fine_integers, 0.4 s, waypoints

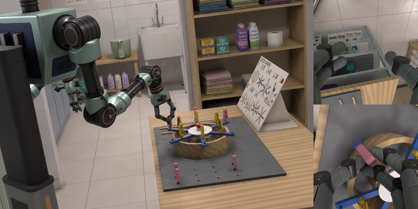R 497 -222 142, 28 -7 -96, 86 -43 28, 0, tips 0 -9 144, 12 14 148, -12 -2 142. L 418 279 174, 25 -1 -97, 79 58 20, 54, tips 0 36 145, 12 -35 147, -12 -35 146. Base. Camera -915 -1379 789, 72 62 -30, 62 -78 -12
49714,-22238,14160,24714,15468,2899,0,0,-910,14392,1151,1400,14790,-1152,-190,14215,41776,27893,17411,13410,25853,1615,5441,0,3622,14499,1151,-3522,14655,-1151,-3535,14626,0,0,0

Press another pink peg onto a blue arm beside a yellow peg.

49525,-22356,16163,24756,15669,2638,2866,0,-2387,14498,1151,2667,14590,-1152,2088,14515,41774,27907,17437,13416,25855,1645,5477,0,3596,14505,1151,-3564,14619,-1152,-3578,14591,11,-9,0
